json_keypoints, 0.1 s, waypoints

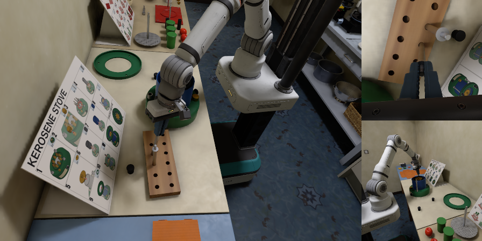R 566 381 140, 16 8 -98, 91 36 18, 7. Base. Camera 683 846 722, -25 -63 -73, -96 23 13
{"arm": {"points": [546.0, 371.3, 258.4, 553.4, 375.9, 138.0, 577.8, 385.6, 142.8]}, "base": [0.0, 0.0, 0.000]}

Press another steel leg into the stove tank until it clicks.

{"arm": {"points": [532.9, 356.8, 285.1, 542.4, 362.7, 165.2, 560.7, 370.0, 168.6]}}
